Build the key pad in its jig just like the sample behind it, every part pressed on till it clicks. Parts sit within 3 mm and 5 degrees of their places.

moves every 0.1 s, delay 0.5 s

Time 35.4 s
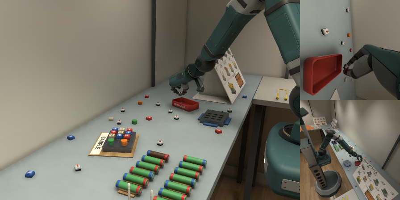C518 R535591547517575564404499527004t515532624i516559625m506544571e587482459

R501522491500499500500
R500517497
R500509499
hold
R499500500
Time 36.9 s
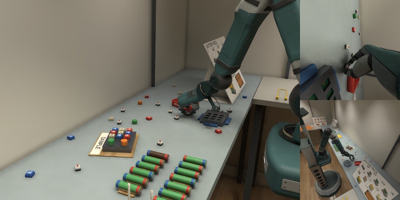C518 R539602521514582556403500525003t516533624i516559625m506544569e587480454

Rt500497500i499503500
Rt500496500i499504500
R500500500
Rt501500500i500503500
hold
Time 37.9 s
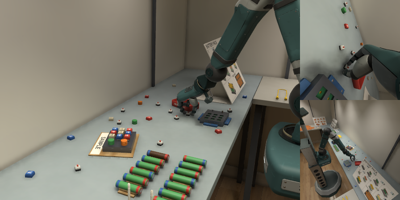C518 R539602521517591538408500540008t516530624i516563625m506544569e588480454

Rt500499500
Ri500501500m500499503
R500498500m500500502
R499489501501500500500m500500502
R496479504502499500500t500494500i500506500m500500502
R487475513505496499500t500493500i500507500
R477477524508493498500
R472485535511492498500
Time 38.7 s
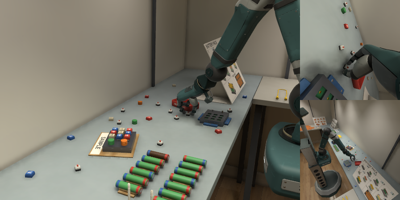C518 R539602521517591538408500540010t515529624i516564625m507543572e588480454

R472494542512492498500
R474499547513493498500
R477502549513494498500
R481504551512496498500
R484505554511497497500
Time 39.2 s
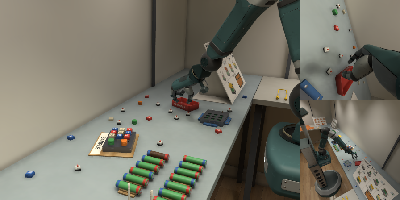C518 R531591532515586549405498531020t515523624i516571625m507543574e588479453

R488506556510498497500
R493506558510499498500
R498507559509501498500
R502507559508502498500
R506507559507502498500
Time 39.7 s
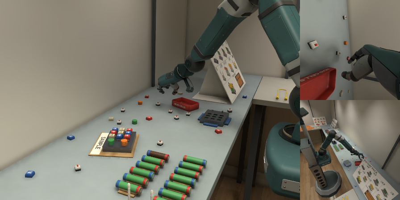C518 R519591559513573568402498522020t515522624i516571625m507543574e578490469

R511508559506503498500
R516509558505504499500
R519509556504505499500
R521510552503505499500
R521510547502505500500
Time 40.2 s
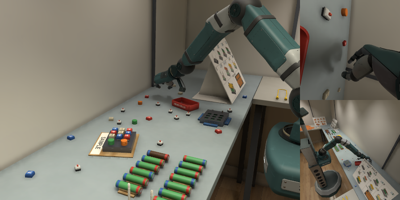C518 R519594591518561577403499523020t515522624i516571625m507543574e574506486

R518510540501504500500
R515510532501503500500
R510508523501503500500
R507505516
R503502508
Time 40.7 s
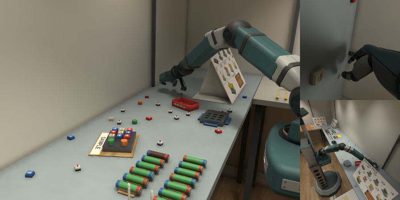C518 R529599620526556578405500531020t515522624i516571625m507543574e576526500

R501501502
hold
hold
hold
R500501500t500503500i500498500m500500499
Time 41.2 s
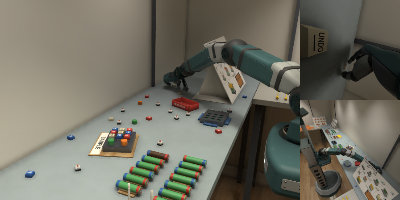C518 R534602632529556578406500535020t515522624i516571625m507543574e577540505

Rt500505500i500496500m499500500
Rt500512500i500489500
Rt500508500
Rt500502499i500497499m500500499
Rt500502500i500499500m501500500
Rt500501500i500497500m500500499
Ri500496500m500500498
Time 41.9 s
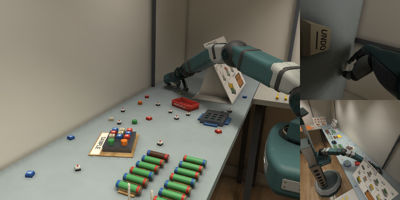C518 R534603631529556578406500535009t515530624i516564626m506543574e577540505

Rt500502500
Rt500503499i500497499m500500498
hold
hold
Rt500501500i500499500
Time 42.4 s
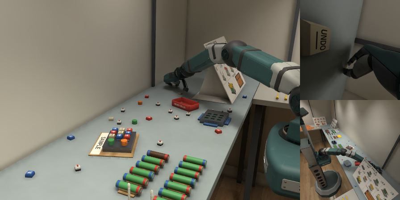C518 R534603631529556578406500535006t515532624i516561626m506543573e577540505

Rt500500501i500500501m500500501
Rt500497500i500502500
Rt500496500i500504500
hold
Ri499504500
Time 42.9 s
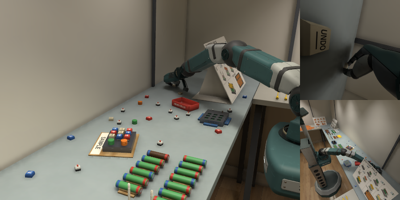C518 R534603631529556578406500535006t515531624i515561626m506543571e577540505

Rm500500501
Rm500500502
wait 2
Rt500505500i501493500
hold
Rt500505500i501493500
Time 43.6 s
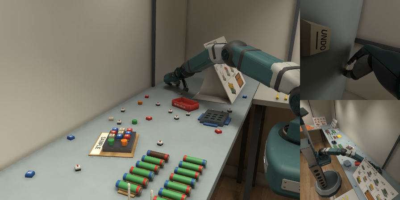C518 R534603631529556578406500535012t515528624i515566626m506543574e577540505

Rt500501500i500497499
Rt500502499i500496498m500500499
Rm500500498
Rt501505499i501496499m500500497
hold
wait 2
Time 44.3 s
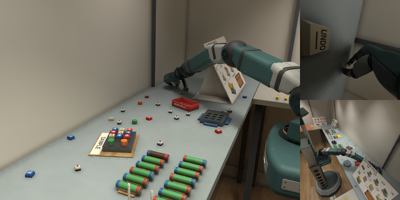C518 R534603631529556578406500535006t515531625i516560626m506544574e577540505

R500502499
R500503499
hold
R500502499499500500500
R496498492499499500500
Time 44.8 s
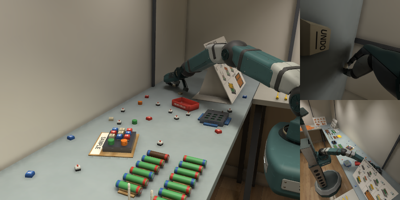C518 R534603631529556578406500535005t515532624i516560626m506544571e577540505

R491494482499498500500
R485489469500497500500
R481487459500495500500
R479488453500495500500
R478490450500494500500
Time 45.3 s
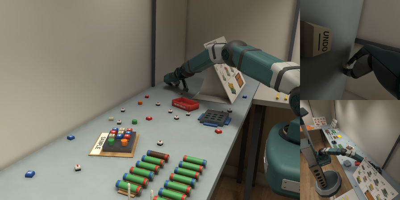C518 R534603631529556578406500535005t515532624i516560626m506544571e577538505

R479491448500494500500
R481491447499494500500
R482493446499494500500
R483494446499493500500
R484495446500493500500
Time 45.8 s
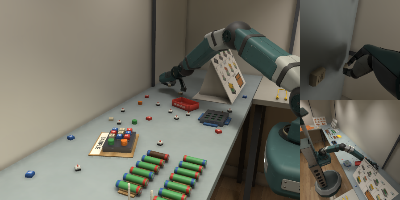C518 R523597608522556580404500526005t515532625i516560626m506544571e574517495

R485496446500493500500
R486497445499493500500
R487498445499492500500
R488499445500492500500
R488500446500492500500
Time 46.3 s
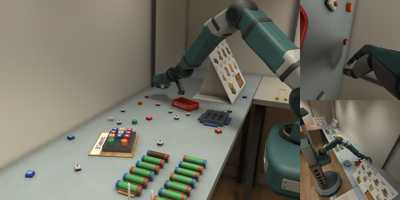C518 R514594582513556582401500516005t516532625i516560626m506544571e572501481

R489503448499492500500
R490508452499492500500
R493516463500494500500
R495521475500496500500
R497521487
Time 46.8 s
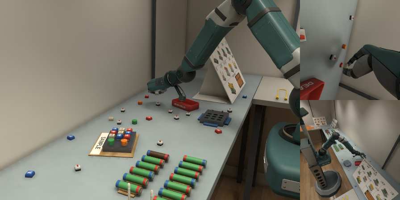C518 R507592553501555583400499502005t516532625i516560626m506544571e572492467

R498517495
R499509499
hold
hold
R499500500493502499500m500500499
